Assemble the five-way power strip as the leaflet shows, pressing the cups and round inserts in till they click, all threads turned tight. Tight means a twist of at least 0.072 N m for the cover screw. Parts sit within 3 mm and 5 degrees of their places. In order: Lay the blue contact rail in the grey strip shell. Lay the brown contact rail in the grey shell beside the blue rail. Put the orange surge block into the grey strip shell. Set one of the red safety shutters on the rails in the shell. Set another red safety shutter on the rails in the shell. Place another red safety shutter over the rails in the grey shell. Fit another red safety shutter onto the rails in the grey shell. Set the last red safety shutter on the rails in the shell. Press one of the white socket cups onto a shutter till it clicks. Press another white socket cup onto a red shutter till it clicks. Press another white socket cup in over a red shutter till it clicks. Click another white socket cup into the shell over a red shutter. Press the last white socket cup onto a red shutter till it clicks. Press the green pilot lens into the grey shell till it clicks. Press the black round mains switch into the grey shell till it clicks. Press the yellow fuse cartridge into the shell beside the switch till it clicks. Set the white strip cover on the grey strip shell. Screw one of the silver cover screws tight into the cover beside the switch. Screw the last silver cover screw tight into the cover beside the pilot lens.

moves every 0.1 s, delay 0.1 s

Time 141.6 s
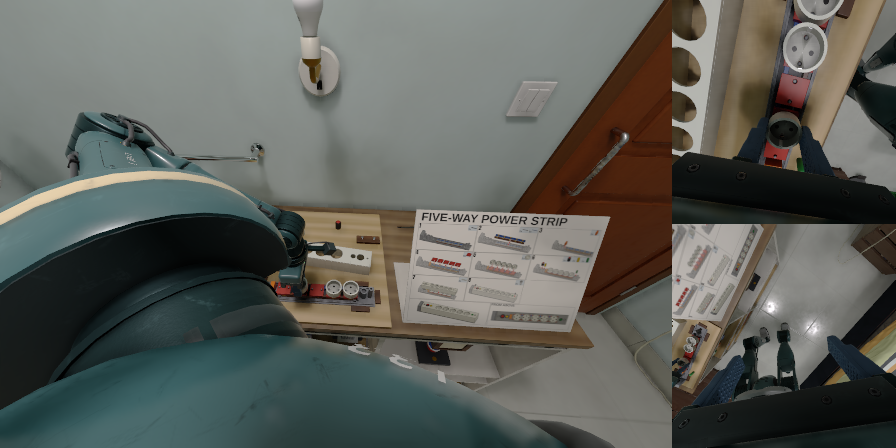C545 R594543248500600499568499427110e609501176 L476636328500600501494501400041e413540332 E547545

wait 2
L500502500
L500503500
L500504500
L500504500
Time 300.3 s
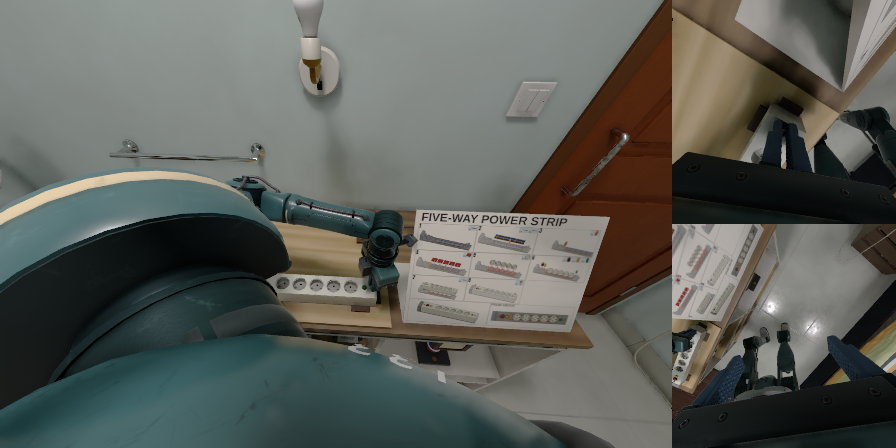C545 R594544248500600499568499427110e609501176 L525633325500600501514501401007e452574341 E547545

L500500497500560500500
L499500497500560500500
L499500497500552500510e502490505
L500500499500512500508
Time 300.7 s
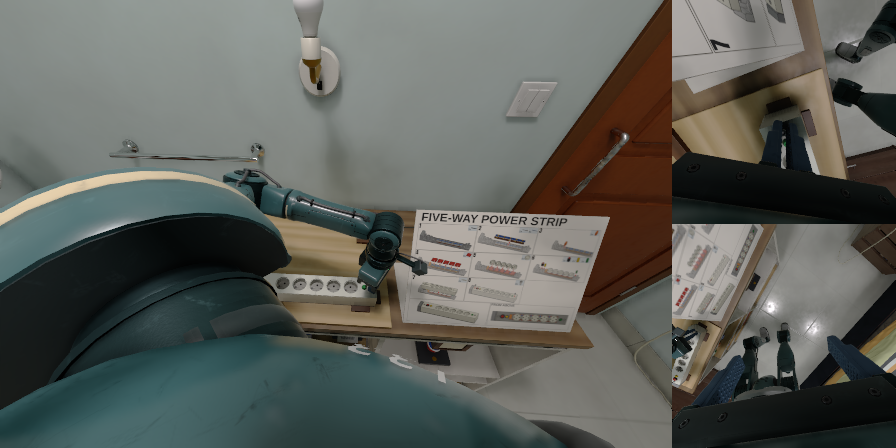C545 R594544248500600499568499427110e609501176 L525633324500600501433501426007e452570343 E547545

L502500501499467500500
L501501503499444500500
L500500504500440500500
L500500504500440500500
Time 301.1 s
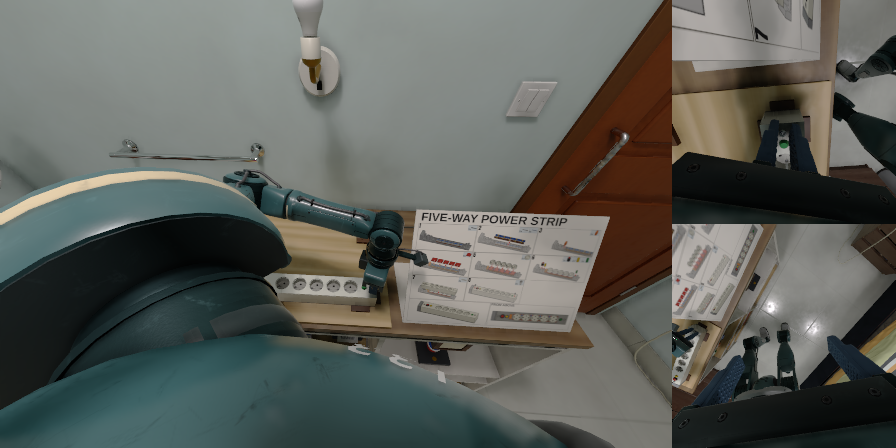C545 R594544248500600499568499427110e609501176 L525633325500600500473500404015e452571343 E547545

L500500503500440500500
L498500503500439500500
L498500502500447500485e497505497
L500500500500490500500
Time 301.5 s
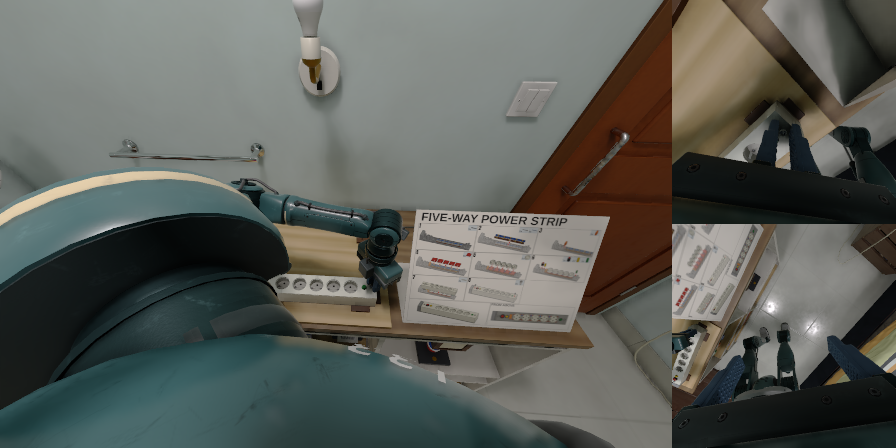C545 R594544248500600499568499427110e609501176 L525633326501600500557500418014e451575341 E547545

L502500499500534500500
L502500498500556500500
L501500497500561500500
L501500497500560500500
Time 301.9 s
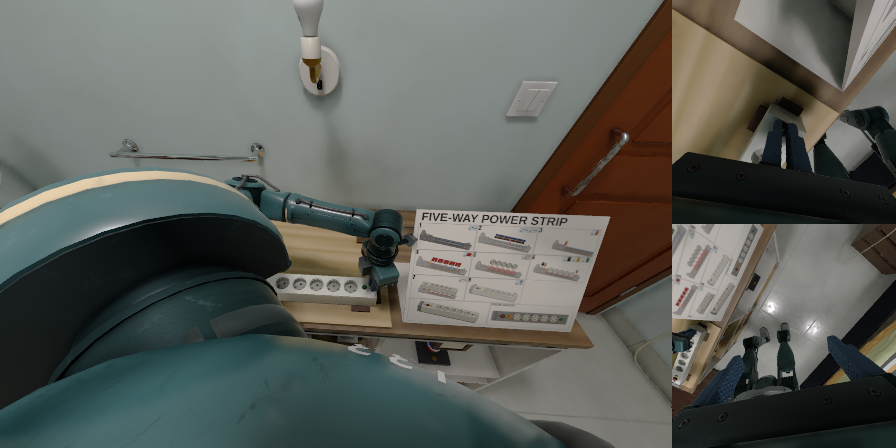C545 R594543248500600499568499427110e609501176 L525633325500600500514500401007e452573342 E547545

L500500497500560500500
L499500497500560500500
L499500497500556500500e502490505
L500500498500535500500
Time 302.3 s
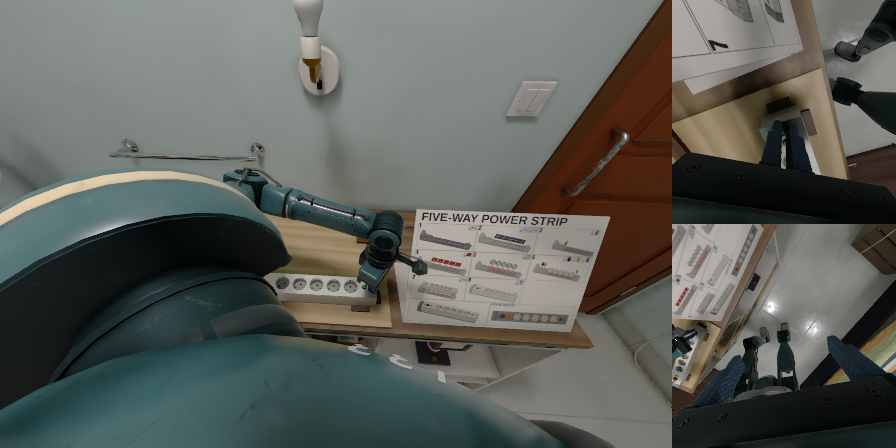C545 R594543248500600499568499427110e609501176 L525633324500600500432500426007e453570343 E547545

L500500499500513500500
hold
hold
L502500501500475499510
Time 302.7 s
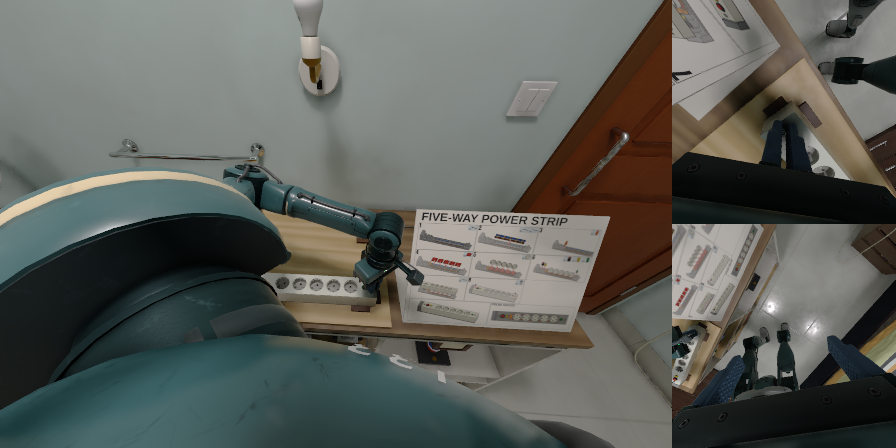C545 R594543248500600499568499427110e609501176 L525633324500600501418500442007e453568344 E547545

L503500502500451499508
L502500503500440500500
L501500503500439500500
L500500504500440500500
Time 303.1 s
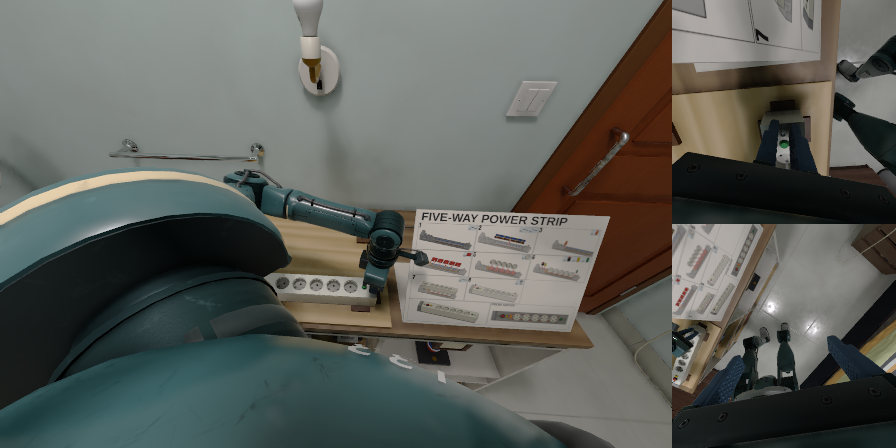C545 R594543248500600499568499427110e609501176 L526633325500600501474501404015e453571343 E547545

L499501504500440500500
L498501503500440500500e496505496
L498500502500448500485
L500500501500489500500
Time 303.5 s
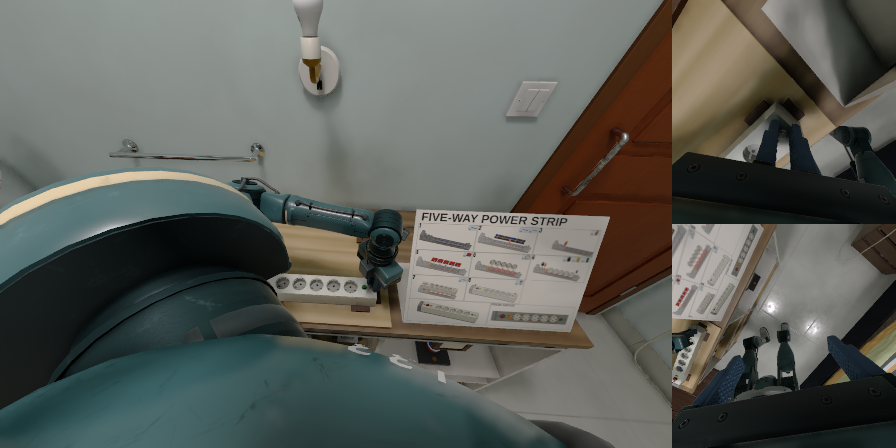C545 R594544248500600499568499427110e609501176 L525633326500600501557500418015e451575341 E547545

L501500498500534500500
L502500497500557500500
L501500497500559500500
L500500497500560500500
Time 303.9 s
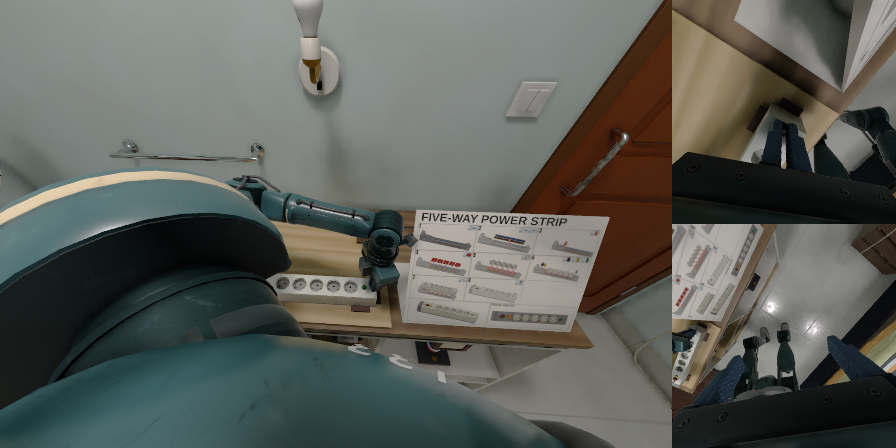C545 R594544248500600499568499427110e609501176 L525633325500600500514500401007e452574342 E547545

L500500497500560500500
L499500497500560500500
L499500498500555500510
L499500499500527500508
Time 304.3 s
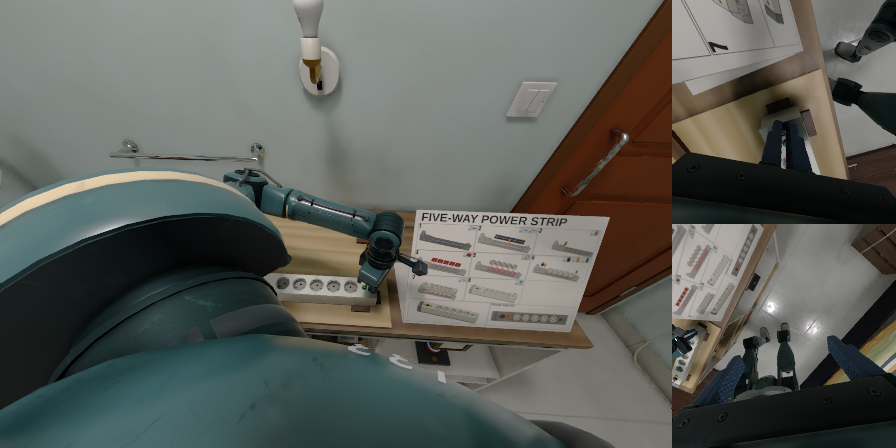C545 R594544248500600499568499427110e609501176 L525633324500600501433500426007e453570343 E547545

L500500500500498500500
L501500500500483500500e501500501
L501500501500480500500
L501500501500480500500
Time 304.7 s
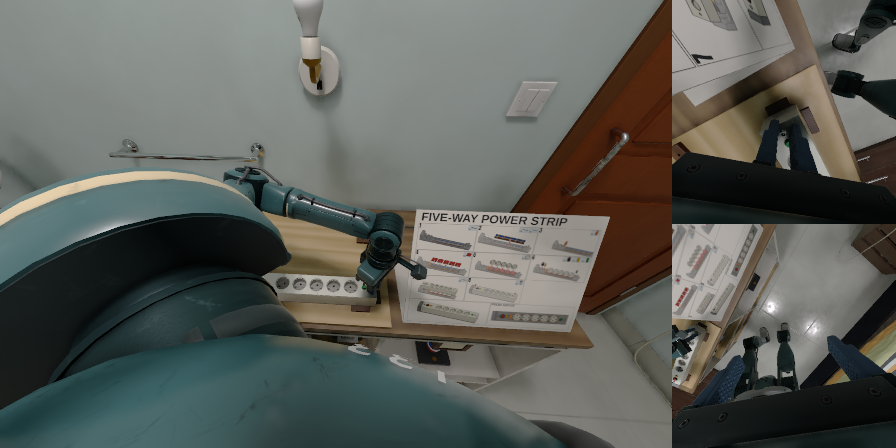C545 R594543248500600499568499427110e609501176 L525633324500600501433501426015e453569344 E547545

L500500501500477500500
L500500502500463500500
L500500503500448500500
L501500503500442500500
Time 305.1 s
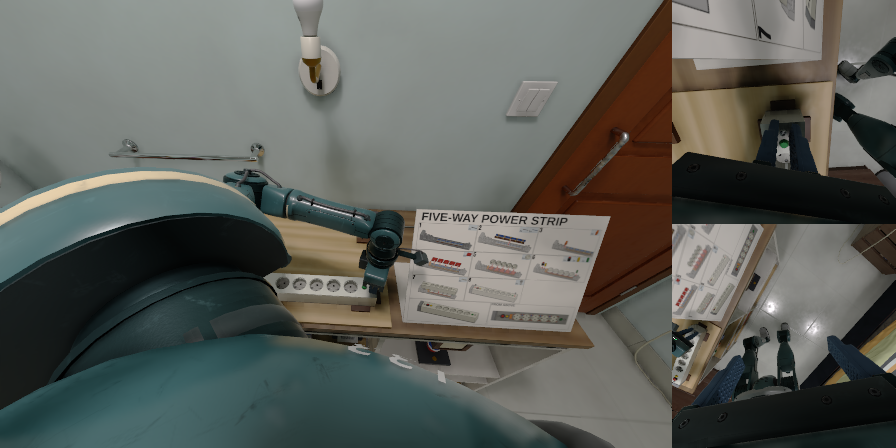C545 R594543248500600499568499427110e609501176 L525633325500600501474501403015e453571343 E547545

L500500504500441500500
L498500504500440500500
L498500502500447500485
L500500500500489500500e500499500
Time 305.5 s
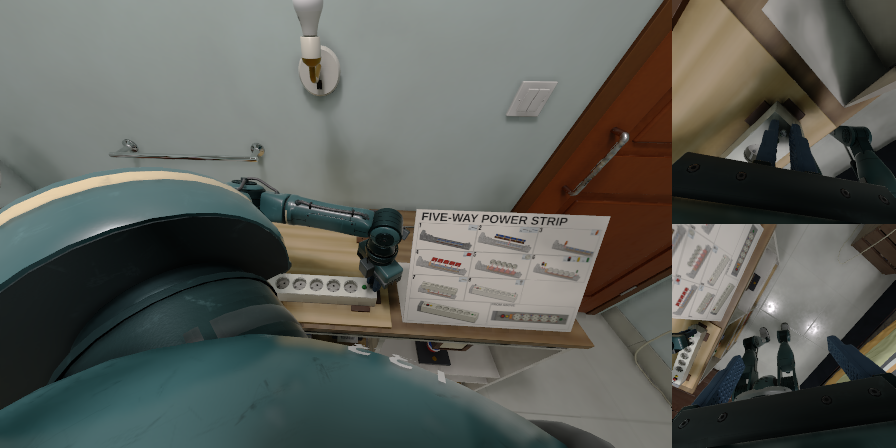C545 R594543248500600499568499427110e609501176 L525633326500600500557500418015e451574341 E547545

L502500498500534500500
L502500498500556500500
L501500497500561500500
L501500497500560500500
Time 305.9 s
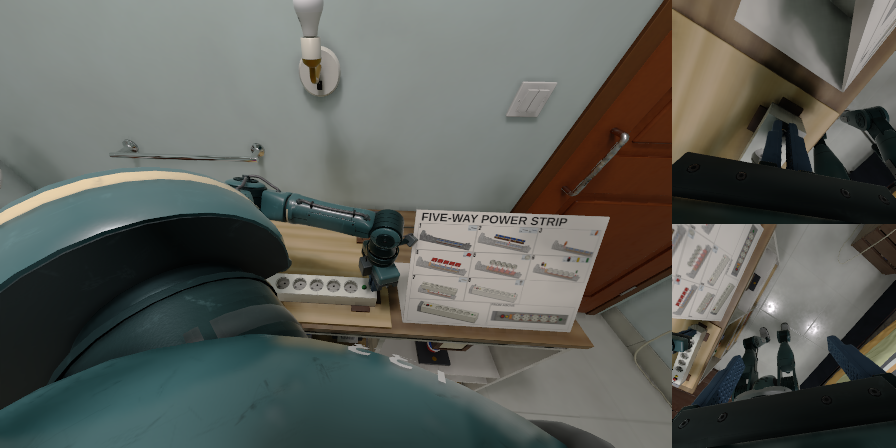C545 R594544248500600499568499427110e609501176 L525633326500600500514500401007e452573342 E547545

L500500497500560500500
L499500497500560500500
L499500498500553499510
L500500500500511500508e501496502
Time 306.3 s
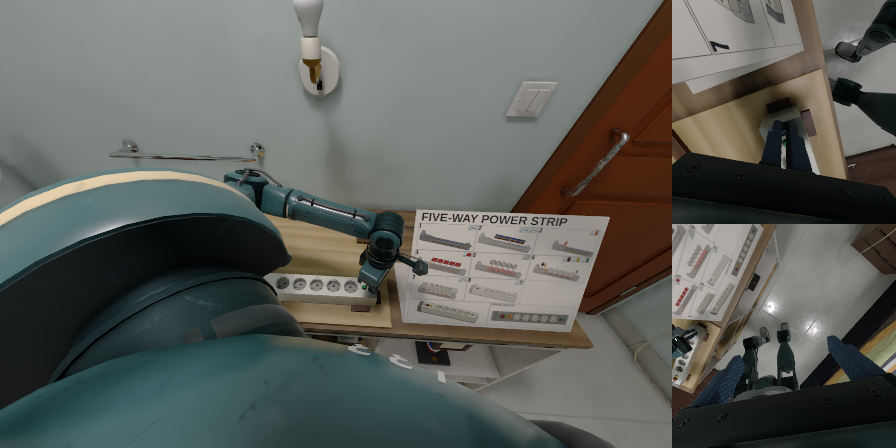C545 R594544248500600499568499427110e609501176 L525633324500600501433500426007e453570343 E547545

L500500500500486501500
hold
L500500500
hold
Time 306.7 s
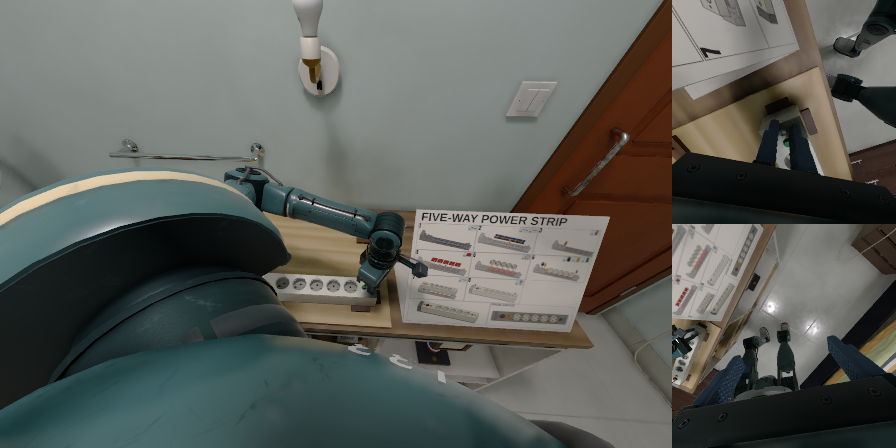C545 R594543248500600499568499427110e609501176 L525633324499600501436500423015e453569344 E547545

hold
L501500501500479499500
L501500503500458499500
L500501503500449499500
L500500503500448500500
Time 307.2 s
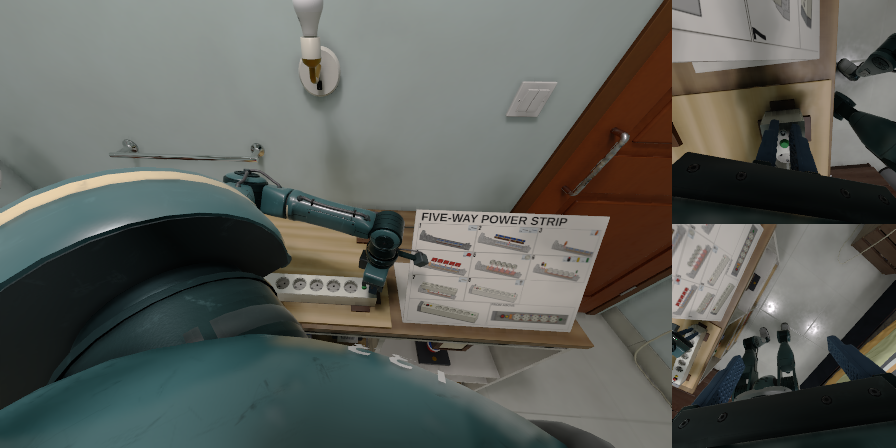C545 R594544248500600499568499427110e609501176 L525633325500600500471500404015e453571343 E547545

L500500503500448500500
L500500503500452500485
L500500502500469500500
hold
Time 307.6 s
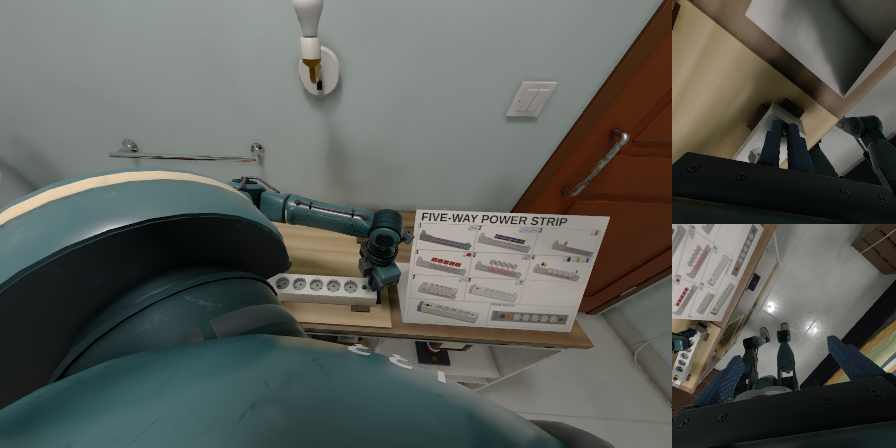C545 R594544248500600499568499427110e609501176 L525633326500600500540500408008e451574341 E547545

hold
L500500500500501500500
hold
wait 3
L500500500500510500500
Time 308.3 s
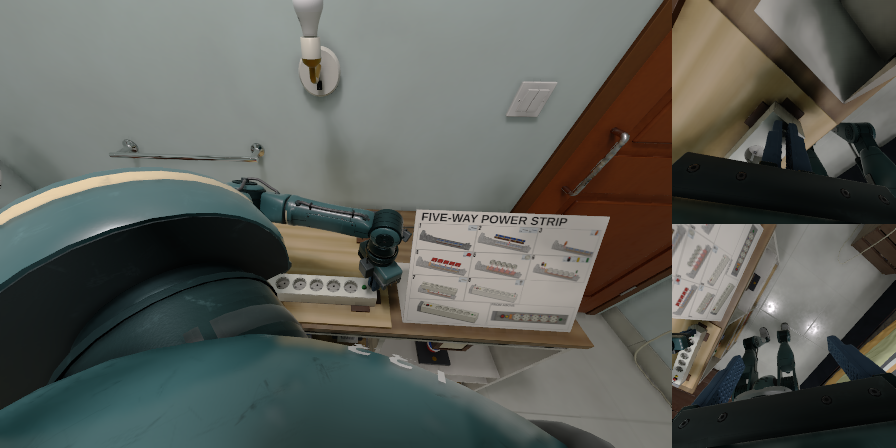C545 R594544248500600499568499427110e609501176 L525633326500600500543500410007e451575341 E547545

L501500499500520500500
L500500499500524500500
L500500499500523500500
L500500499500517500500
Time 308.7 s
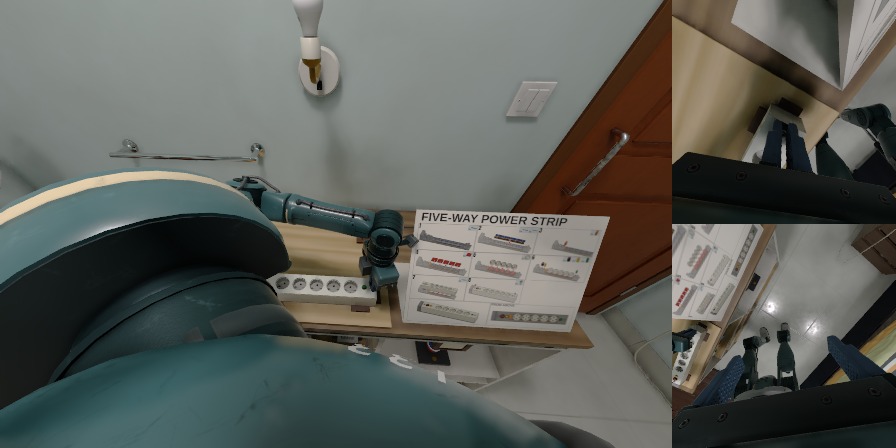C545 R594544248500600499568499427110e609501176 L525633326500600500518500402007e452574341 E547545

L500500500500511500500
L500500500500509500500
L500500500500508500500
L500500500500497500500
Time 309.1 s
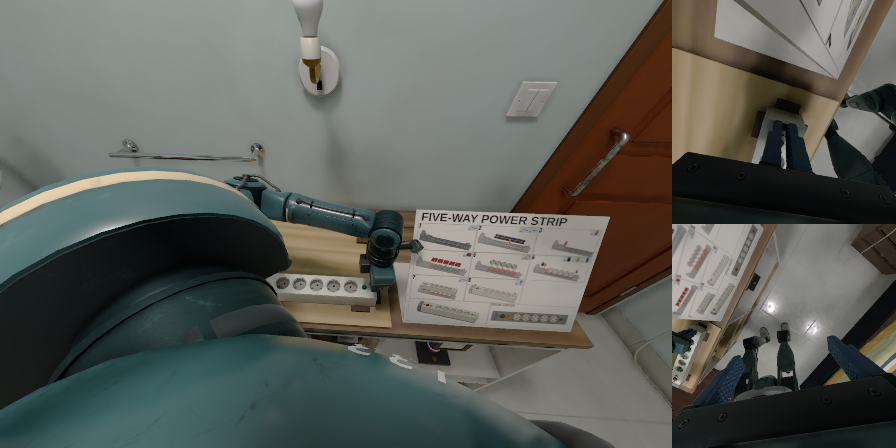C545 R594544248500600499568499427110e609501176 L526633325500600500500500400007e452573342 E547545

hold
hold
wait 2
L500500500500499500510
L500500500500499500508
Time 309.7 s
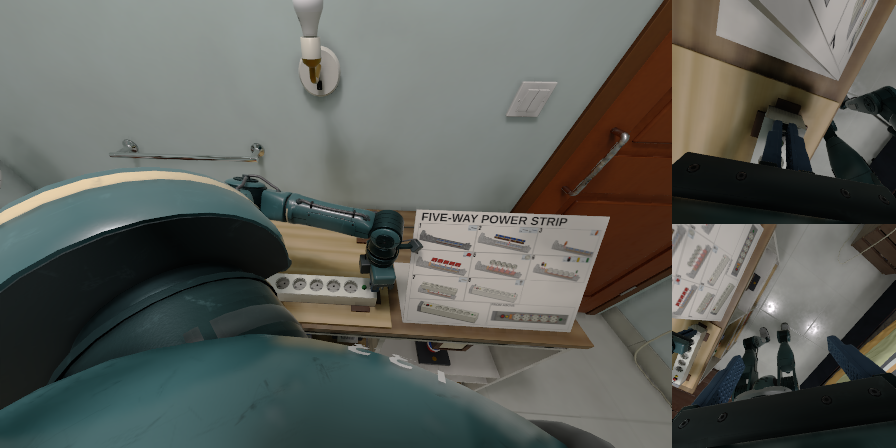C545 R594544248500600499568499427110e609501176 L525633325500600500504500400007e452573342 E547545

L500500500500500500500
hold
L500494500
L499484501
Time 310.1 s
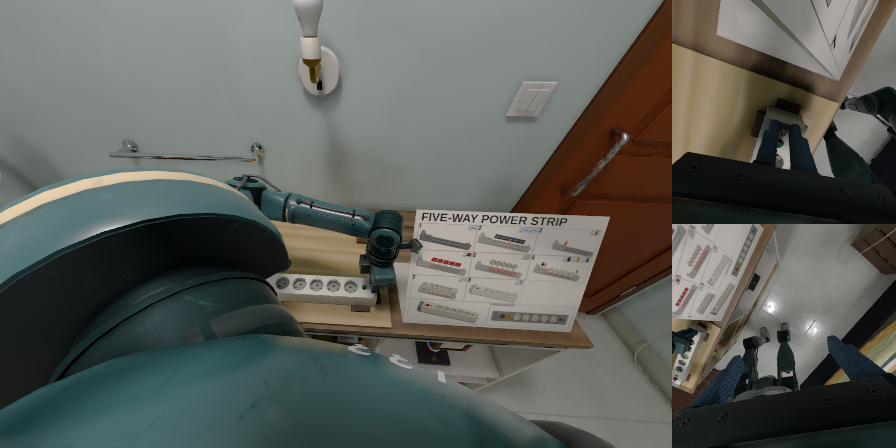C545 R594544248500600499568499427110e609501176 L525633325500600500505500400015e452573342 E547545

L496472505500502500525
L491463510500504500500
L489458513500505500500
L488459514500505500500
